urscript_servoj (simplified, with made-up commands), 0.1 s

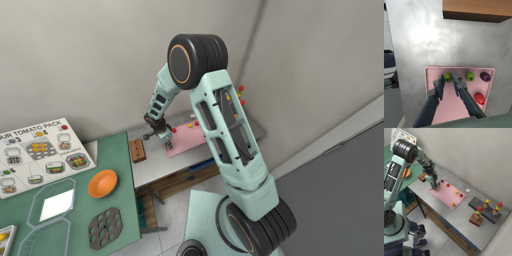R joints -36 45 16 107 -30 33 114, 362 341 34, 7 -6 -100, 64 77 0, 23. Torso joints 408. Camera -6 145 716, 60 8 -79, 14 -99 0
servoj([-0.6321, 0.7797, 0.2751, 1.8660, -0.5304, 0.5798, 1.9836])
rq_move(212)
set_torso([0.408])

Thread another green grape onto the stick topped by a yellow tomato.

servoj([-0.6269, 0.7633, 0.2817, 1.8704, -0.5228, 0.5911, 1.9766])
rq_move(220)
